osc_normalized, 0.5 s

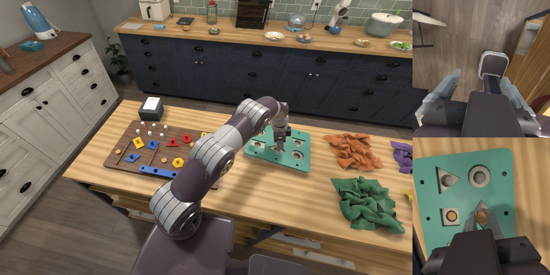R -306 -636 75, -34 3 -94, 6 100 1, 25. L 315 231 187, 0 0 -100, 0 -100 0, 94. Base. Head -78 51. Camera -46 -76 752, 13 -61 -78, -98 -21 0

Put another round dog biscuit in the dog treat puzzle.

[0.008, -0.002, -0.003, 0.000, 0.000, 0.000, 0.53, 0.000, 0.000, 0.000, 0.000, 0.000, 0.000, -1.00, 0.000, 0.000, 0.000, 0.000, 0.000]
